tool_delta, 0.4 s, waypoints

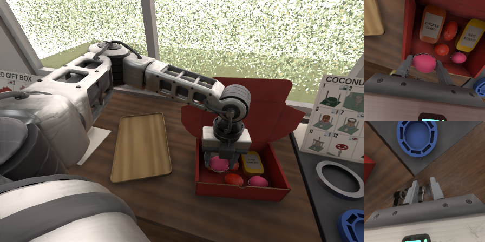R 397 367 7, 11 98 13, 75 0 -66, 31. L 108 395 277, 1 100 0, 100 -1 -8, 59. Base. Head 42 40. Camera 515, 0 65 76, 100 0 0

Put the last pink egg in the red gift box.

R500500500 L500500529500500500496 B500500500
